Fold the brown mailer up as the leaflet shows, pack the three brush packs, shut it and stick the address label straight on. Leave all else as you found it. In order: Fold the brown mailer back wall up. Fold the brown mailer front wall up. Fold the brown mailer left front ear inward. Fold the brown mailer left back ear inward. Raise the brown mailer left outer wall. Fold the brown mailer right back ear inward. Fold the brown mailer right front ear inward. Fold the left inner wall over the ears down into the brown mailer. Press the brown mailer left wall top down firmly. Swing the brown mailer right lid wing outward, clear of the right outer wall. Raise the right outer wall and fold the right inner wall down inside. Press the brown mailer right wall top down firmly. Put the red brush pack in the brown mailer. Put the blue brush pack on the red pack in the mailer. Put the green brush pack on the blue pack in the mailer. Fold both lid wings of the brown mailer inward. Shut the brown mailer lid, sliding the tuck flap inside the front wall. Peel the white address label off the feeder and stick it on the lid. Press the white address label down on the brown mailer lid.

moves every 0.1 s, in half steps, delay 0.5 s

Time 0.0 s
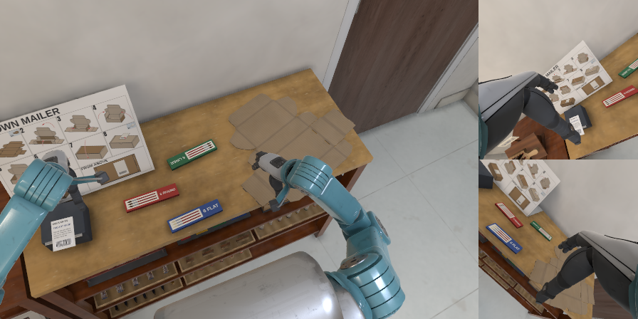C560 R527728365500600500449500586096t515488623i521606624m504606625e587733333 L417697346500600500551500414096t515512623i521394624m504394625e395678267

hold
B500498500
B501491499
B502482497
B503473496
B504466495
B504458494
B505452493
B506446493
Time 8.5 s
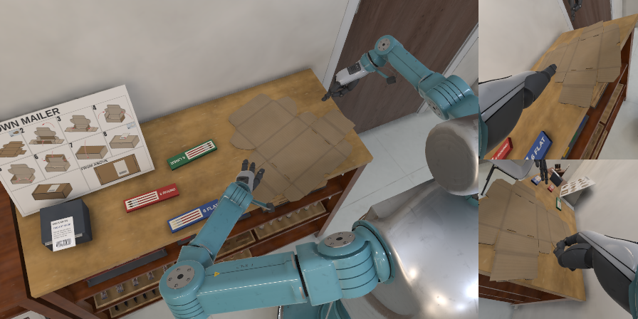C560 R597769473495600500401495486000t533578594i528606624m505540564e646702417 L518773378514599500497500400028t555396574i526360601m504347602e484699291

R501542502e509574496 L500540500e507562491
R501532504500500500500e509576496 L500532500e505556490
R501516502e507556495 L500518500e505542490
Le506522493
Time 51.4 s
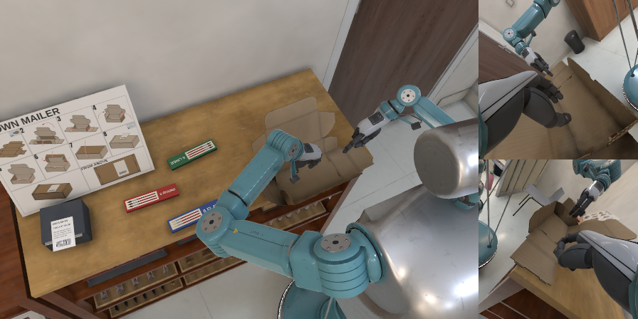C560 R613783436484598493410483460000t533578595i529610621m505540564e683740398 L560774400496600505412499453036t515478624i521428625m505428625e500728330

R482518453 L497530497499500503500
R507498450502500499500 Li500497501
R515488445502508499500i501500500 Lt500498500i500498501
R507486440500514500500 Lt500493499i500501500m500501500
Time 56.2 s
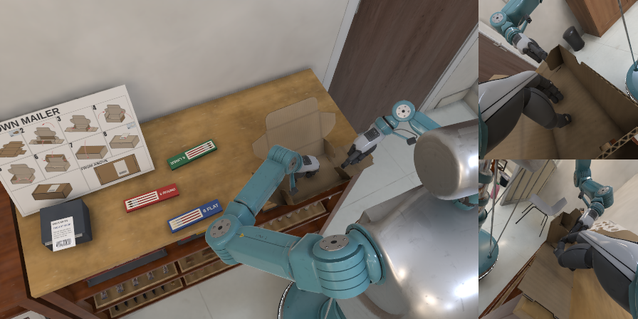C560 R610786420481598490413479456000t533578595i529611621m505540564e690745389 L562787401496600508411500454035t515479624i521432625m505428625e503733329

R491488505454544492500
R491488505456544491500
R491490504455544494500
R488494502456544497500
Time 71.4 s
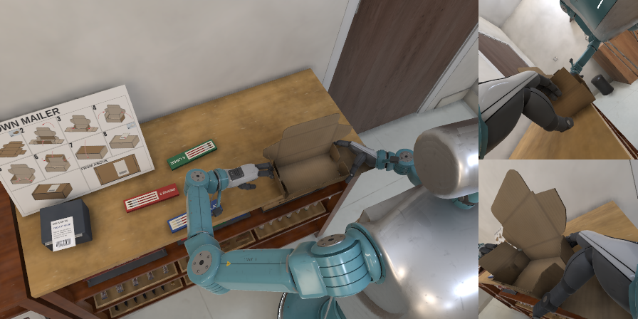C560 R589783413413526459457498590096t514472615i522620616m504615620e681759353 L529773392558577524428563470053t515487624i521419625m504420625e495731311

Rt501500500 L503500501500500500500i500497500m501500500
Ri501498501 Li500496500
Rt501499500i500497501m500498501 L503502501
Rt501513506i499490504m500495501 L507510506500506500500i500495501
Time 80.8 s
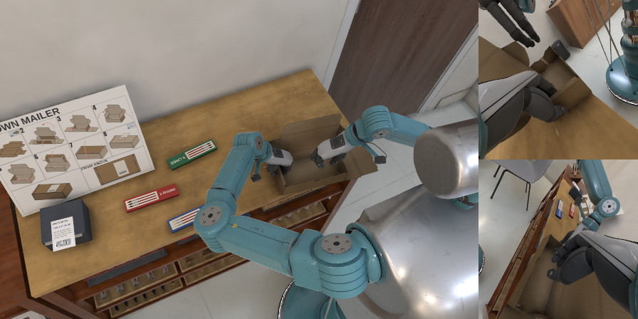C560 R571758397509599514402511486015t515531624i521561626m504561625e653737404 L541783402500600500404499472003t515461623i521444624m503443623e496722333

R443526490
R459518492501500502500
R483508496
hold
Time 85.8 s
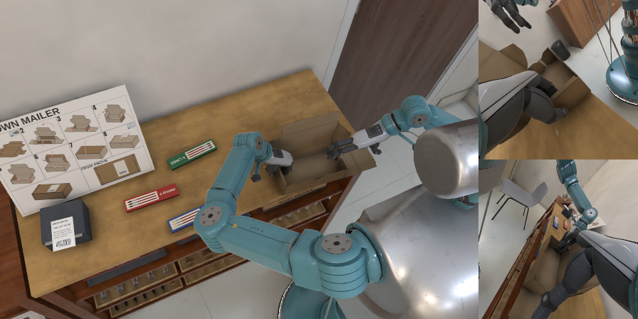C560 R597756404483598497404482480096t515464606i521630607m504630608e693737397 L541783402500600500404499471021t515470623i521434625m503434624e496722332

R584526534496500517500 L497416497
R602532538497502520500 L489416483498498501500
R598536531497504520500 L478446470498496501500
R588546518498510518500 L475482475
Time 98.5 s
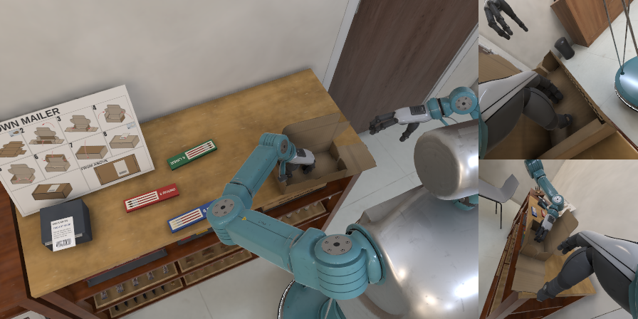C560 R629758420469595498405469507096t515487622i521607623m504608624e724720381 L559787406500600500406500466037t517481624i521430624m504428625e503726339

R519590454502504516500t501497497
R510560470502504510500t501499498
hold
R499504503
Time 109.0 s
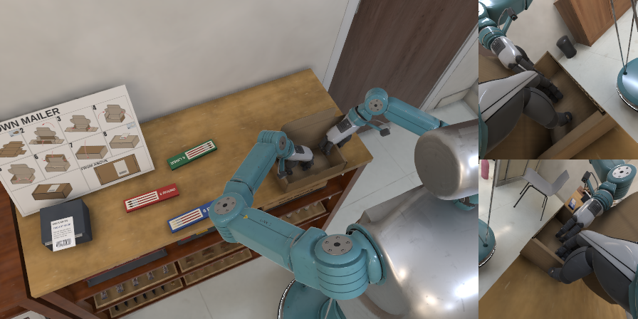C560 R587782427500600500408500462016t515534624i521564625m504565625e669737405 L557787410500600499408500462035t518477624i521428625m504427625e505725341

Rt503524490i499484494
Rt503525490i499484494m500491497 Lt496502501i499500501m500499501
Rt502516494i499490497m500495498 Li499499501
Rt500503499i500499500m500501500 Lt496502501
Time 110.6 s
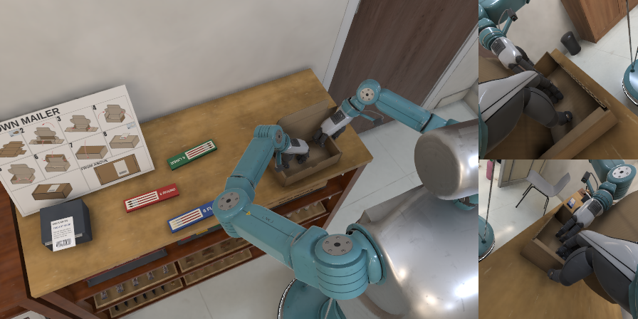C560 R585782433500600500409500459021t515530623i521566624m504567624e664735407 L555787415500600500409500459033t519476624i521429625m504428625e506725343

R494506500502500495500
hold
hold
R501502504497500503500i500499500m500499500
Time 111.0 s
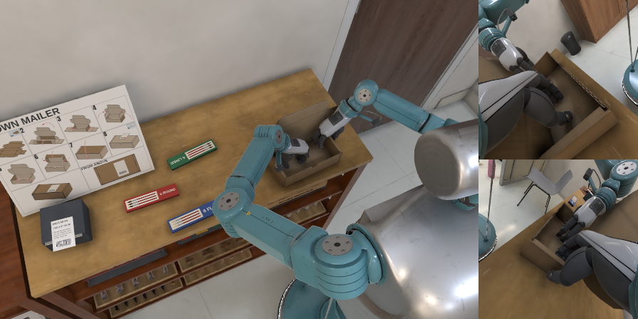C560 R583783432503600501409504459026t515526624i521568625m504568625e662734407 L555787415500600500409500459033t519476624i521429625m504428625e506725343

R504504505497500508500i500496500m500495500
R506504504497500508500
R504500505497500508500i500496500m500495500
R504498505i500495500m500495500
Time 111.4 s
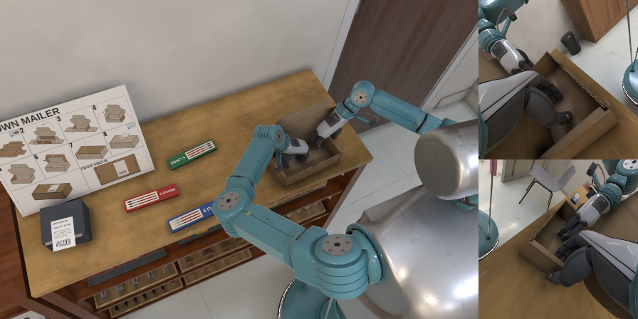C560 R583784432506600503409507459029t515524624i521568625m504568625e661734407 L555787415500600500409500459033t519476624i521429625m504428625e506725343

R504500505m500495500
R503498503i500495500m500495500
R503498503t500499500i500495500m500495500
R501498504i500495500m500495500
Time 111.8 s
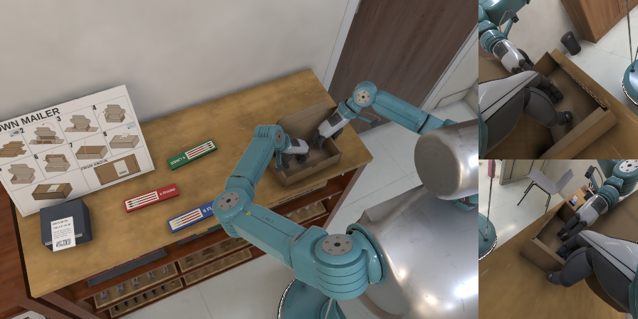C560 R583784432501600501409502459024t515525624i521565625m504564625e663735407 L555787415500600500409500459033t519476624i521429625m504428625e506725343

R499498503i500495500m500494500
R499498503i500495500m500499499
R499498503i500494500
Rt501511498i499494497m500495497
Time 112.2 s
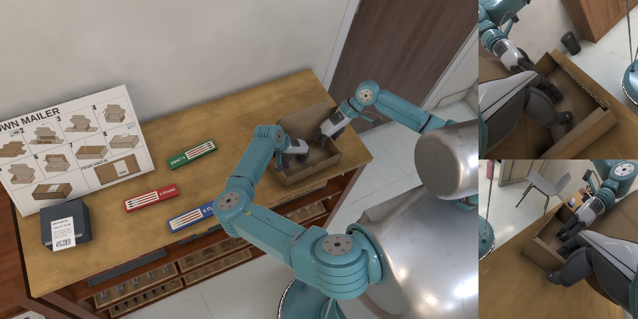C560 R584783433500600500409500459019t515525624i521559625m504558625e664735407 L555787415500600500409500459033t519476624i521429625m504428625e506725343

Rt503525493i498485493m501490496
Rt504537485i498478486m501486493
Rt504534484i498476486m501486493
Rt504534483i498475485m501484492 L491512499t497499500i500501500m500503500
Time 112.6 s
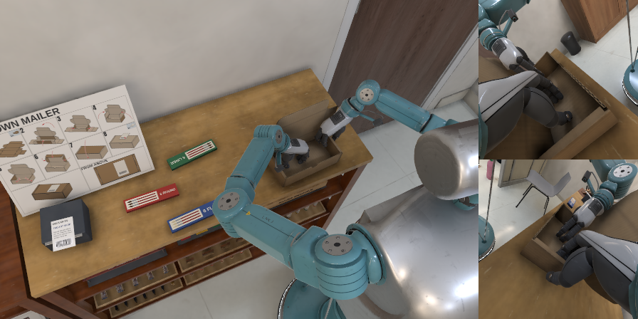C560 R584782433500600500409500459016t515524624i522555626m504556626e664735407 L555787415500600500409500459033t519476624i521429625m504428625e506725343

R501502504500494500500i498475486 L491476499t498486497i499509498m500507499
R504504505500488500500 L496432500499498503500t500472491i499519495m500512497
L510402498500494500500t503463483i499525491m500515495e471458503
L521406494500490500500t503471486i500520492m500513496e474458504
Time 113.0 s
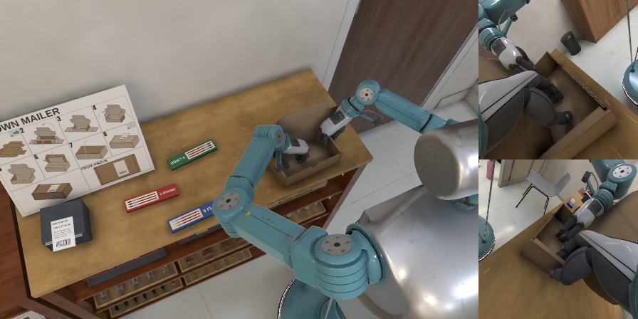C560 R584782433500600500409500459004t515534622i520552624m504553625e664735407 L555787415500600500409500459033t519476624i521429625m504428625e506725343

R502506499 L538424494501486504500t498515507i501493504m500498503
L555442498503484507500i500495504m500495505
R502508499 L573462506508490514500t500505503i499501500m500498502
R502512499 L584478513510496520500t499507502i500499501m500499501
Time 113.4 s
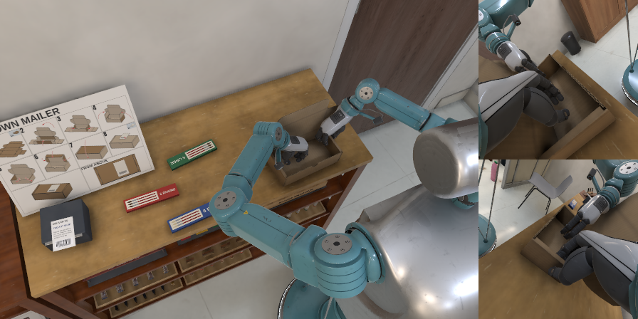C560 R585782433499600500411500454003t516534623i521551625m504552625e663734408 L555778415499600499409499458004t517458619i520442622m504437623e502720343

L570490514509498518500
hold
L505500502
hold
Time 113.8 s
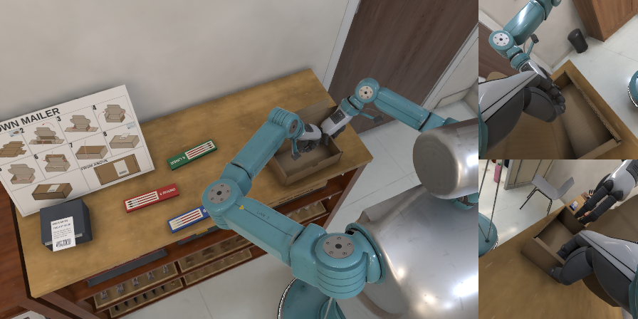C560 R585782433499600500411500454003t516534623i521551625m504552625e663734408 L564763414495600501414496449010t516464623i521439625m504439625e503714348

hold
R500500500500500500500
hold
hold
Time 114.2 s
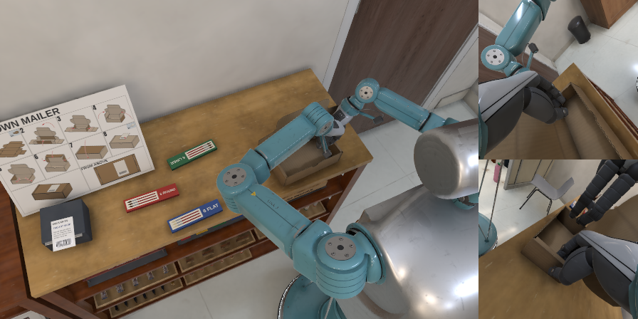C560 R585782433499600500411499454003t516534623i521551625m504552625e663734408 L575760416485599506415490447013t515467624i521439625m504439625e508713354

R500502500
hold
R500504500 L510500503501500504500
R502508499499500498500 L534498506506498510500
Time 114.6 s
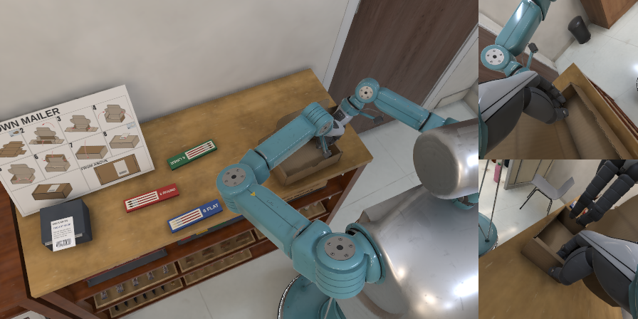C560 R585782433499600500411500454003t516534623i521551625m504552625e663735408 L575761416485599506415491448013t515467624i521439625m504439625e508714354

R504510500 L556506513507498512500
L562528521505500509500
L547540523502500506500
L526526512
L508508503
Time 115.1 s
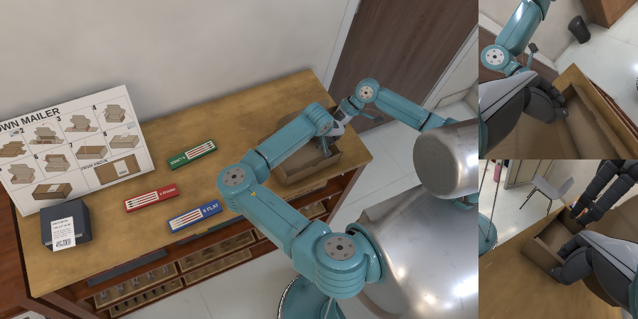C560 R585782433499600500411500454003t516534623i521551625m504552625e663734408 L576760417483598507416489447013t515467624i521439625m504439625e511713356

hold
hold
L501516504
L505530507500502500500
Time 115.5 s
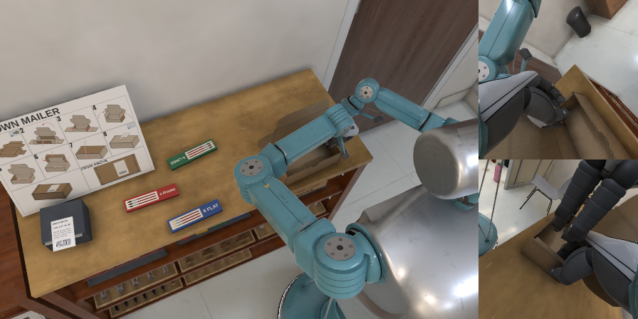C560 R585782433499600500411500454003t516534623i521551625m504552625e663734408 L587766421477597509417486446013t515467624i521439625m504439625e520716361

L504530505
L501522502
Ri497476487m501484491 L498518501
L497524499
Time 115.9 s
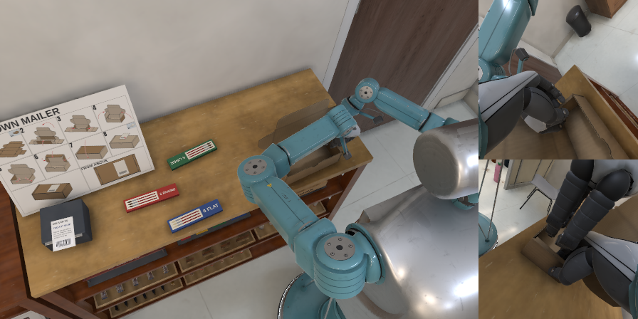C560 R585782433499600500411500454003t516534623i521551625m504552625e663734408 L587766421477597510417486446013t515467624i521439625m504439625e521716361

L496530500i500496501
L493536498i500494502
Li500491503
Li501489504
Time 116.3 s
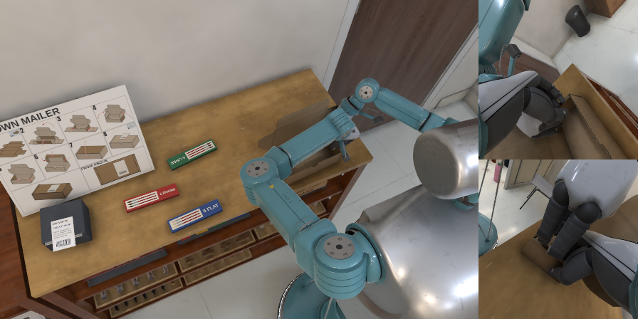C560 R585782433499600500411500454003t516534623i521551625m504552625e663734408 L588771422478597511416487447012t515467624i521441625m504439625e522718361

Li501487505
Li501485505
Li501483506m500498501
Li501482506
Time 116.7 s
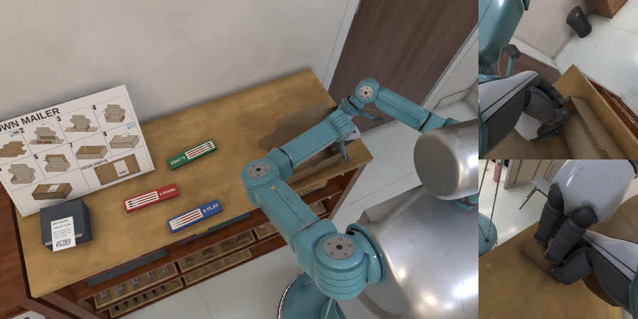C560 R585782434499600500411500454003t516534622i521552625m505552625e663734408 L589772422479597512416488447010t515467624i521446622m504440625e523719361

Li502480506
Li502479505
Rt503533484i497475486m500483490 L488530496t500503501i502475505m500498500
L487520494t500508500i502467503m500493499
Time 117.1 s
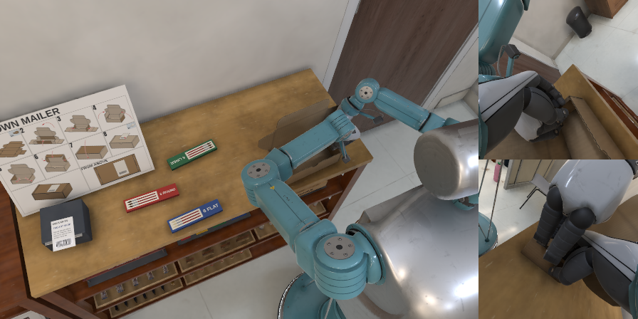C560 R585783434499600500411500454003t516534622i521552625m505552626e663734408 L589772422479597512416488447010t515467624i521446622m504439625e522719361

L485506493t500514500i502459501m500487499
L483490494t500517500i501452497m500483500
L483476494t500517500i501453493m500483500
L476460488499500498500t500512500i499487497
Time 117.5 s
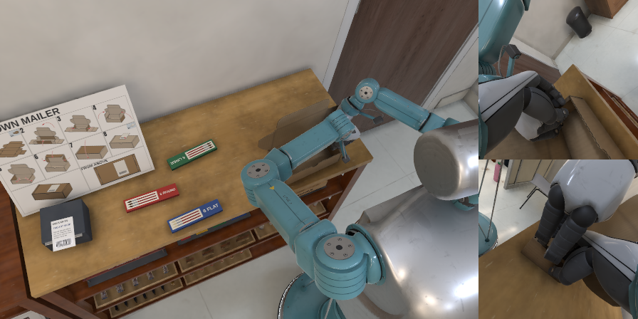C560 R585783434499600501411500454003t516534622i521552625m505552626e663734408 L589772422479597512416488447011t515467624i521445624m504438626e522719361

L468452478497500493500i499513502e455476483
L456458468492498484500i499522505
L449466462490498478500i500516503
L464480473492498484500i500508501
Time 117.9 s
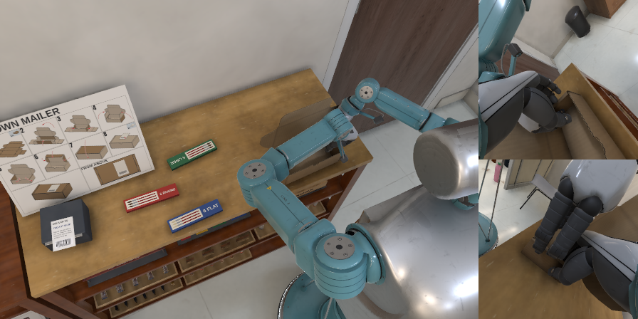C560 R585783434500600500411500454003t516533623i521551625m504551625e663735408 L586769420478597510416486447062t515485625i522397623m504420625e519718360

hold
hold
hold
hold
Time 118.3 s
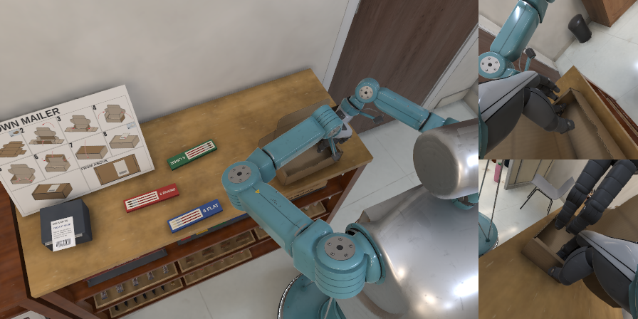C560 R585783434500600500411500454003t516533623i521551625m504551625e663734408 L577760414488599506416493447064t515492624i521412625m504415625e508714353

hold
Rt501519493i499488494m501492495 L459500482499494496500
Rt500499500i500499500m500499500 L416496464497486493500
Ri500501500m500501500 L397496456496480491500
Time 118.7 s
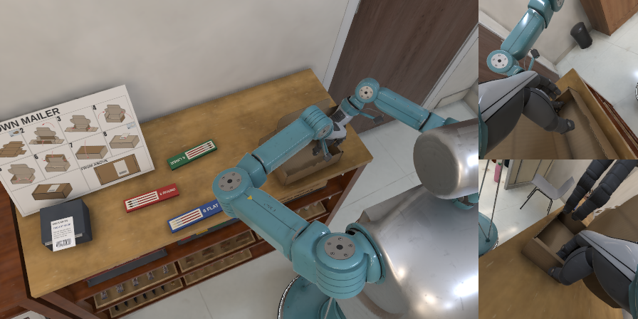C560 R585783434500600500411500454003t516533623i521551625m504551625e663734408 L576759412491599504416494447062t515492624i521415625m504415625e506714351

Rt500498500i499501500m500501500 L400496457496480491500
Rt500499500i499502500m500502500 L401500461497478493500
Rt500498500i500502500m500503500 L400502461498474494500e453478411
Rt500492501i500514500m500513500 L400508461496470495500e459474411
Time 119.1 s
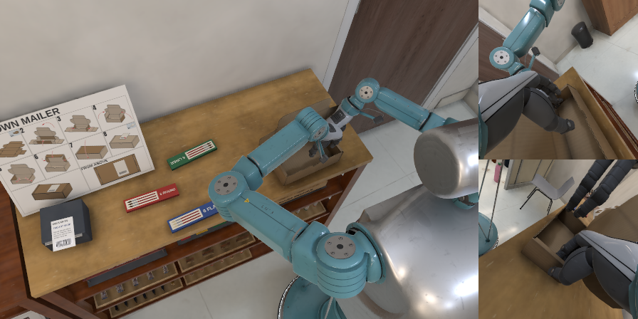C560 R585783434500600500411500454004t516533623i522552625m504552625e663734408 L567758408493600503418496442062t515492624i521415625m504415625e499714344

Rt500488501i500518500m500516500 L398512464497466497500
Rt500488501i500518500m500516500 L401514465500462500500
Rt500493501m500511500 L406514467500464500500
Rt500499500 L441508480500478500500
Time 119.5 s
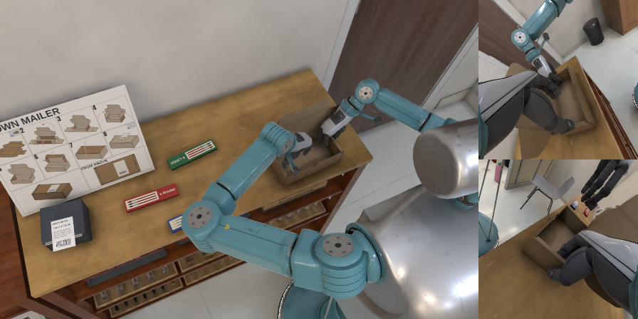C560 R585784434500600500411500454009t516530623i521554625m504554625e663735407 L546758399499600501429500429062t515492624i521415625m504415625e487711324

Rm500502500
R500502500 L498502501
hold
hold
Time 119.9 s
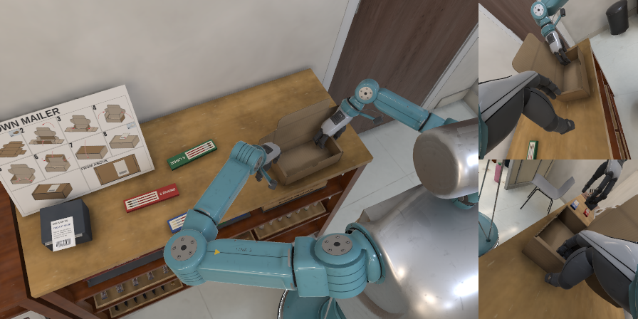C560 R585784433500600500411500454040t515518624i521573625m504572625e663735407 L525760392500600500450500413062t515492624i521415625m504415625e482706306

hold
R502500499
R501498497
hold
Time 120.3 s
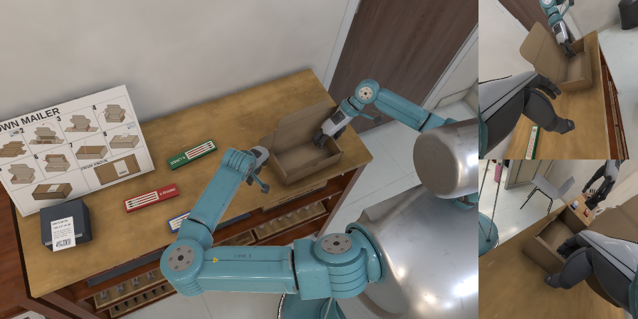C560 R585784433500600500411500454041t516519624i521574625m504574625e663735407 L522761391500600500453500412062t515492624i521415625m504415625e482706304

hold
hold
R500500500
R500498500e501506504 L500498500e496502501
Re503516507 Le494510502
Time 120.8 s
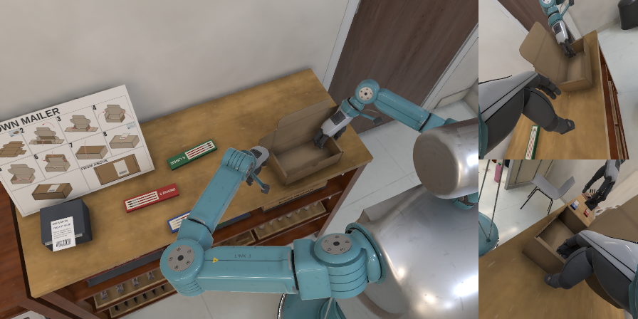C560 R585783433500600500411500454041t516519624i521574625m504574625e663735407 L522761391500600500453500412062t515492624i521415625m504415625e482706304

Re506524510 Le494516502
Re508526514 Le493520503
Re506530515 Le493522503
Re506532515 L500498500e493524503
Re504530516 Le493524505
R500500500e503526514 L500500500e493522505
